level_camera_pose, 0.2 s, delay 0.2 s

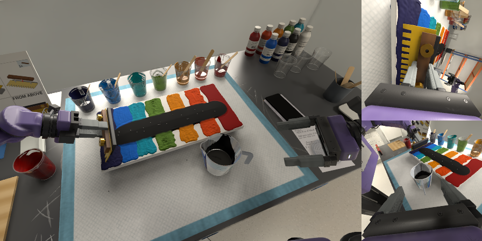R 267 387 230, -87 47 15, 16 0 99, 94. L -255 469 328, 80 53 29, 50 -85 18, 27. Base. Head -5 52. Camera 565, 0 79 61, 100 0 0
R567597308413547515516500599094 L436617332580553529550415518027 B500500500 E500500

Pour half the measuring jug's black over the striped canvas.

R567597307413547515516500599094 L442617334580553529550415518000 E501499
